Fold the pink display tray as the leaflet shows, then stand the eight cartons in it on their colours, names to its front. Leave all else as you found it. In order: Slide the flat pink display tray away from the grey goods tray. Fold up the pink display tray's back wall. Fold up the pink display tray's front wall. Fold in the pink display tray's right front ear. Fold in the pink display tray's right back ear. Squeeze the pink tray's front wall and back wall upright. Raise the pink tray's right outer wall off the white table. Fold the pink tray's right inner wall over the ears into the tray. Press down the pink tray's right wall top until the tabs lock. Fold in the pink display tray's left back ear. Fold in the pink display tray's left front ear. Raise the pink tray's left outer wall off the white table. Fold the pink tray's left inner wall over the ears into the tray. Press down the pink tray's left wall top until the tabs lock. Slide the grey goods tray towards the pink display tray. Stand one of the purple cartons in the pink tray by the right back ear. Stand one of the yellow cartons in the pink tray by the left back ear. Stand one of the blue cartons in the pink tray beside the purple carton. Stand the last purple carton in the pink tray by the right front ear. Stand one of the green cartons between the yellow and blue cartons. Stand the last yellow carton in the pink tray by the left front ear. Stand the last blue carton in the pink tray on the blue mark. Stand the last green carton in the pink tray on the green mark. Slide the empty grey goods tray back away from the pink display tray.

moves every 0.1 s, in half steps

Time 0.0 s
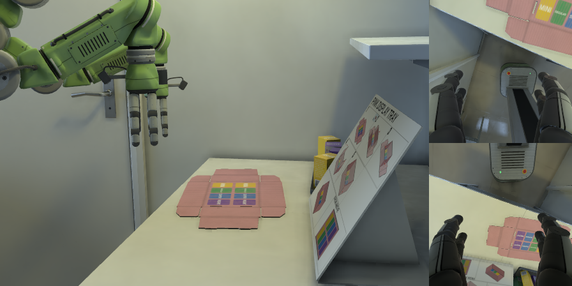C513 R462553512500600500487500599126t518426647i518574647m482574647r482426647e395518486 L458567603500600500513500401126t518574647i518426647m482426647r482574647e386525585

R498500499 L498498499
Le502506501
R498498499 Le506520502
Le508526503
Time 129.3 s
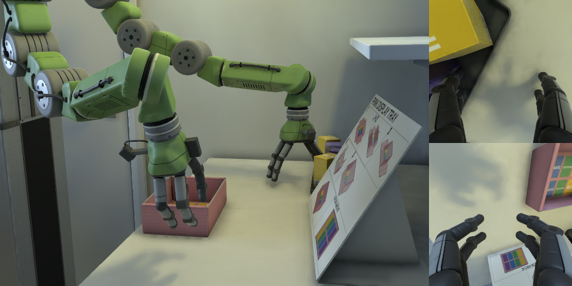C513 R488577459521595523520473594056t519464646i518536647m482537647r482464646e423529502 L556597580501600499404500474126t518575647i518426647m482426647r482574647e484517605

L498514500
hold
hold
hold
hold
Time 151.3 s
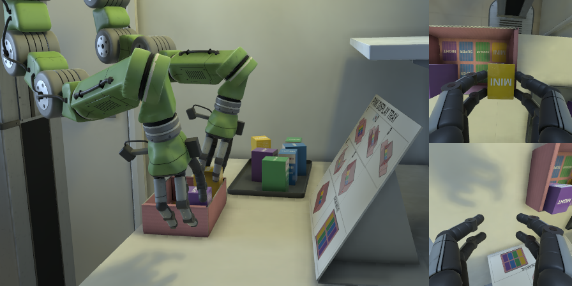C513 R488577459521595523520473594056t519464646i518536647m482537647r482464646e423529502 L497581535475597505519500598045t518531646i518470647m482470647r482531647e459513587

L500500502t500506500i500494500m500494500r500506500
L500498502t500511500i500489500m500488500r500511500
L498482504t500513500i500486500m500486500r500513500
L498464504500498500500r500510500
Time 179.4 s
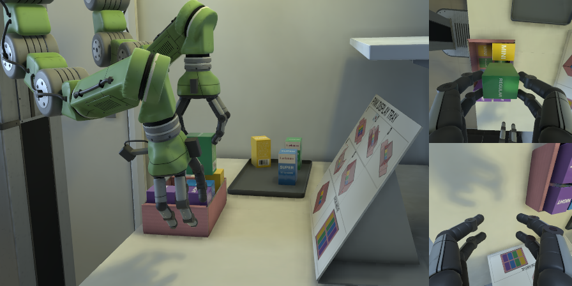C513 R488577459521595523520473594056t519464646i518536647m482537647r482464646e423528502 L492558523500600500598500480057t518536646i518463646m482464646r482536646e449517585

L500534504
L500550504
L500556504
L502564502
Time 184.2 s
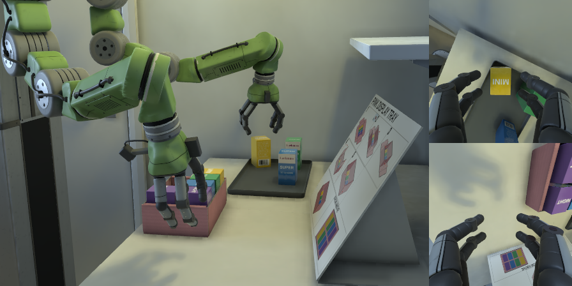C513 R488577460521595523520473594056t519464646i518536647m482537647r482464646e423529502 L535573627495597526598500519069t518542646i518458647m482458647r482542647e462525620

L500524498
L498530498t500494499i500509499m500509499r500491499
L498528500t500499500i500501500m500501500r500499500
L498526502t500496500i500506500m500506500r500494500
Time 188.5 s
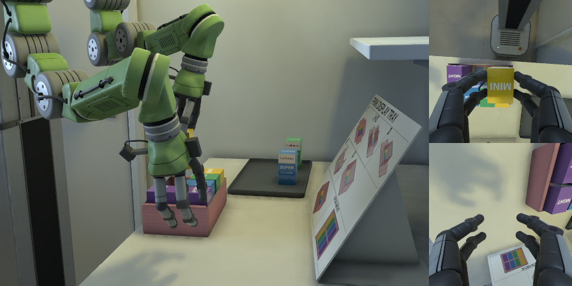C513 R488577459521595523520473594056t519464646i518536647m482537647r482464646e423530502 L479557536474597505519500598041t518528646i518471646m482472646r482529646e447504594

L498502504
L496506506
L496512506
L498518504
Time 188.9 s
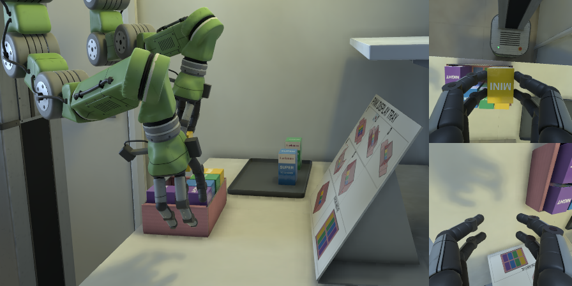C513 R488577459521595523520473594056t519464646i518536647m482537647r482464646e423530502 L478560537474597505519500598041t518528646i518471646m482472646r482529646e446505594

L504522502
L508524500
L506532500
L502544502
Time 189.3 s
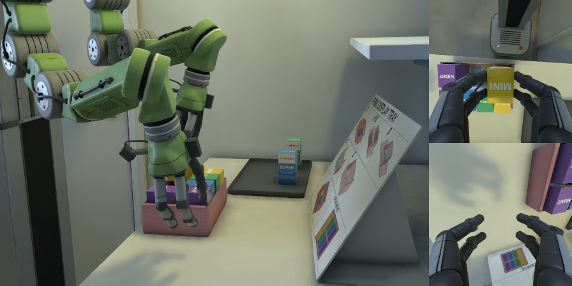C513 R488577459521595523520473594056t519464646i518536647m482537647r482464646e423530502 L480566536474596505519500598041t518528646i518471646m482472646r482529646e447509593

L498558508
Re502498498 L496564512e496546506
L496556512
L498540510
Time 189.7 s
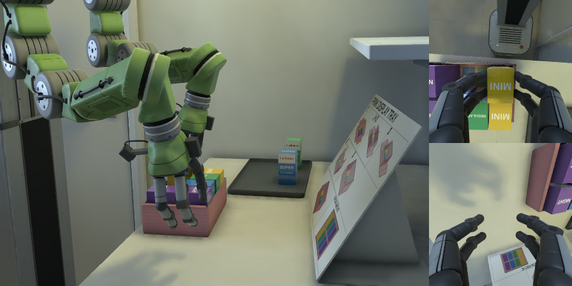C513 R488577459521595523520473594056t519464646i518536647m482537647r482464646e423529502 L479578538474596505519500598041t518528646i518471646m482472646r482529646e447517595

L498520506
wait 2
Lt500495499i500507498m500507498r500493498
L498500502t500498500i500502500m500502500r500497500
Lt500501500i500499500m500499500r500501500
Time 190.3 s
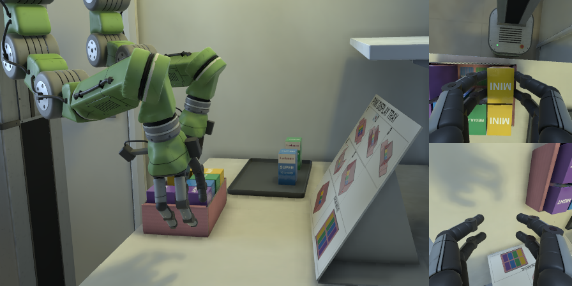C513 R488577459521595523520473594056t519464646i518536647m482537647r482464646e423529502 L479581538474597505519500598042t518529646i518471646m482471646r482529646e446519595

L500500502t500501500i500499500m500499500r500501500
L500502502t500502500i500498500m500498500r500502500
Lt500502500i500498500m500498500r500502500
L498500502t500506500i500495500m500495500r500505500
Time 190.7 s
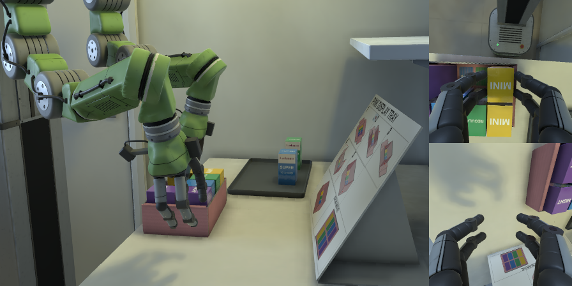C513 R488577459521595523520473594056t519464646i518536647m482537647r482464646e423529502 L480582538474597505519500598046t518531647i518469647m482469646r482531646e447519595

L498498502t500507500i500493500m500493500r500507500
L498480502
L500460504
L506460508502492498500
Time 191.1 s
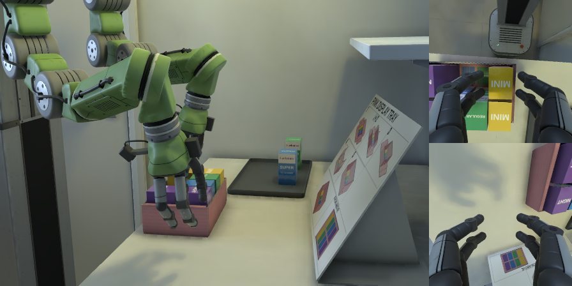C513 R488577459521595523520473594056t519464646i518536647m482537647r482464646e423529502 L480577538475597505519500598059t518537647i518463647m482463646r482537646e446517595

L519470515506480496500
L545476529508464492500
L571478544508452488500
L590482557510444488500
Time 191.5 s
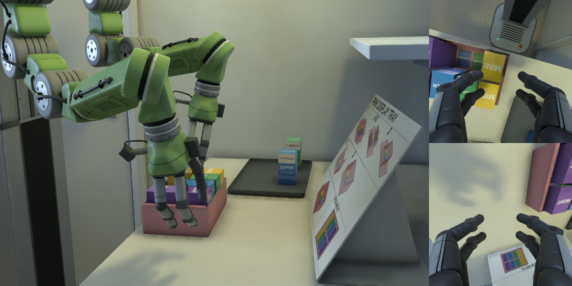C513 R488577459521595523520473594056t519464646i518536647m482537647r482464646e423529502 L487573542478597504499496600060t518538647i518462647m482462646r482538646e449513597

L600484565510438488500
L602488569510434486500
Re502498498 L600492571509432484500e537500517
L600498573508432486500
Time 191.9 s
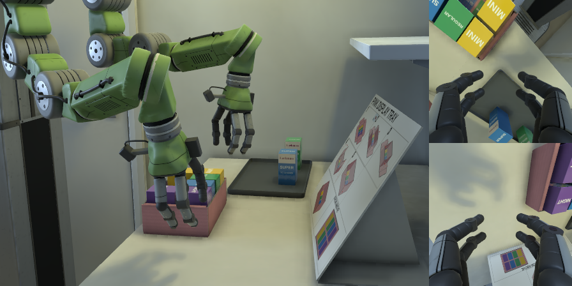C513 R488577459521595523520473594056t519464646i518536647m482537647r482464646e423529502 L512570558487599502448491585060t518538647i518462647m482462646r482538646e457511601

L600506573506436486500
L604508569504440486500
L604510565502444488500
L598508557500448488500
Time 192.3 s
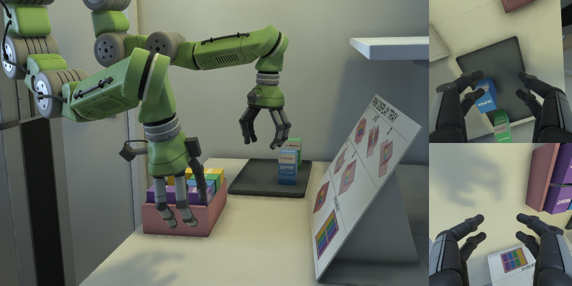C513 R488577459521595523520473594056t519464646i518536647m482537647r482464646e423529502 L534571572494600501415494552060t518538647i518462647m482462646r482538646e468510604

L586508549500454488500
L561510536500464490500
L535510523500474492500
L514506510500486496500
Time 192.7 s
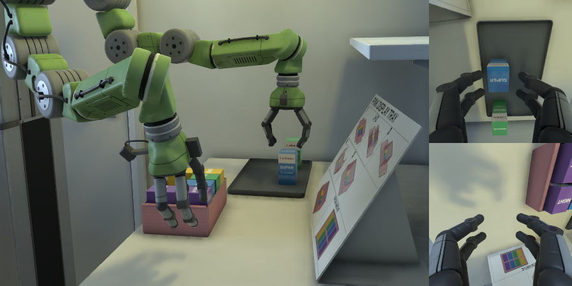C513 R488577459521595523520473594056t519464646i518536647m482537647r482464646e423529502 L549574580499600500404499526060t518538647i518462647m482462646r482538646e476509606

hold
hold
hold
hold
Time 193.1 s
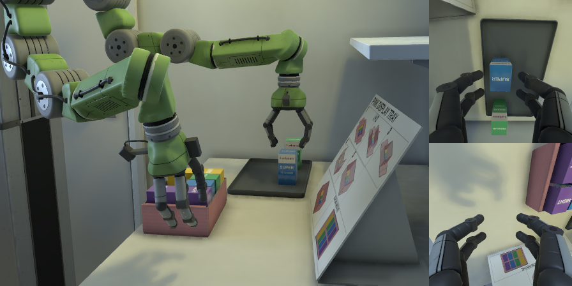C513 R488577459521595523520473594056t519464646i518536647m482537647r482464646e423529502 L549574580500600500403500524060t518538647i518462647m482462646r482538646e476509606

hold
Re502490500 L498512502
L498526500500502498500
L498530500
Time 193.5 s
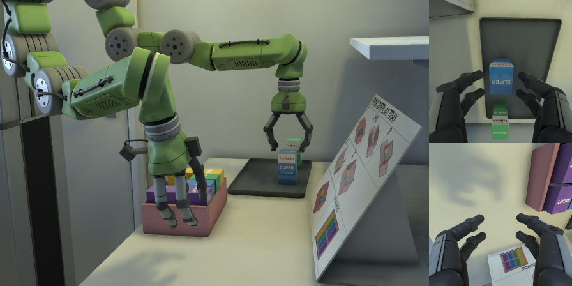C513 R488577459521595523520473594056t519464646i518536647m482537647r482464646e423528502 L550577580500600500403500525060t518538647i518462647m482462646r482538646e476509606

L496526502
L498514502
hold
hold
hold
